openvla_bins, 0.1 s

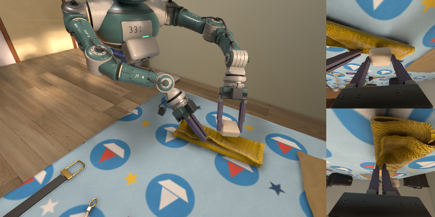R 141 97 607, 60 79 14, 48 -50 72, 6. L 225 66 590, -6 99 10, 100 6 -2, 59. Camera 466, 3 -82 -58

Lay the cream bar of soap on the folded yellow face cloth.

128 128 128 128 128 128 14 127 135 131 128 129 129 167
